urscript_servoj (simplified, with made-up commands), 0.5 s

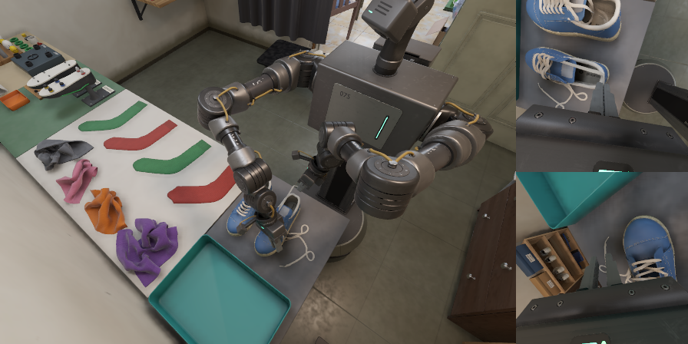R joints 97 14 -109 94 -46 1 3, 561 9 120, 14 43 -89, -17 -87 -45, 14. L joints 105 -10 -102 130 -71 -17 142, 337 -52 140, 23 -23 -94, -97 -8 -22, 0. Torso joints 720. Base. Camera 767 148 920, -41 -39 -83, -65 76 -4
right: servoj([1.6919, 0.2489, -1.8991, 1.6462, -0.7976, 0.0196, 0.0599])
right: rq_move(223)
left: servoj([1.8336, -0.1683, -1.7799, 2.2741, -1.2334, -0.2948, 2.4799])
left: rq_move(254)
set_torso([0.720])
set_base([0.000, 0.000, 0.0000])

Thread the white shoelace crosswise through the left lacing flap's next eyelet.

right: servoj([1.6452, -0.0849, -1.9474, 1.3087, -1.0182, 0.1089, 0.3021])
left: servoj([1.8749, -0.2182, -1.8114, 2.3078, -1.2249, -0.3368, 2.5593])
set_torso([0.719])
set_base([0.000, 0.000, 0.0002])
